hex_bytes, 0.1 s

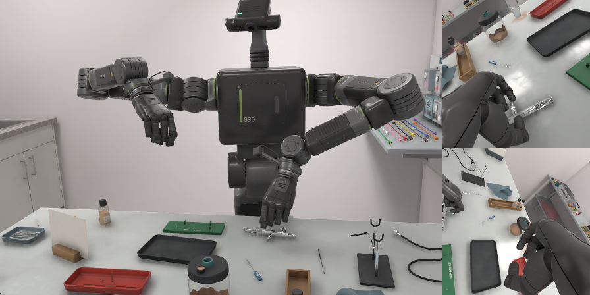R -154 238 986, 4 100 -4, 61 -6 -79, 12, tips 17 27 106, 17 67 108, 7 43 74, -10 40 66, -22 39 60. L 103 473 1008, -20 98 7, 38 1 92, 16, tips 17 -25 106, 17 -68 108, 7 -43 74, -10 -41 63, -22 -39 58. Base. Camera 502, -1 24 97, 100 4 0

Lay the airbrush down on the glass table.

800800800800800800E0280080080080080080080080080080080080080080080081B859744800800800D628008008008008008008008008007FE801817800800800800800800
